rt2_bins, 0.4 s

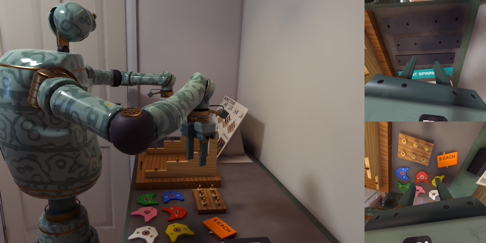R 436 -285 194, -1 0 -100, 36 -93 0, 50. L 470 370 154, 0 0 -100, 41 91 0, 45. Base. Camera 202 -1038 504, 24 94 -24, 97 -24 2

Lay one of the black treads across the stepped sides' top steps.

0 156 171 145 128 128 98 162 139 126 113 128 128 68 96 128 128 128
